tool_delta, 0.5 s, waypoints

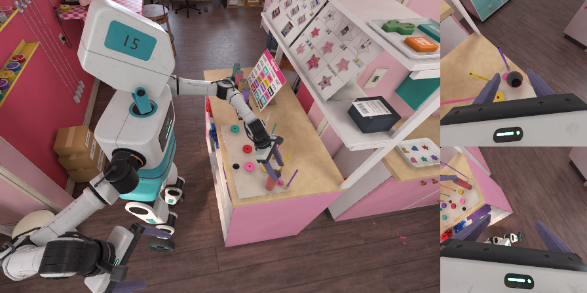R -157 687 122, 44 89 15, -41 34 -85, 128. L 298 853 517, 50 82 -27, -48 0 -88, 76. Base. Camera 1878, 3 80 60, 100 -4 0

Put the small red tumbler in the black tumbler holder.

R500500500 L477499533500500500500 B500500500
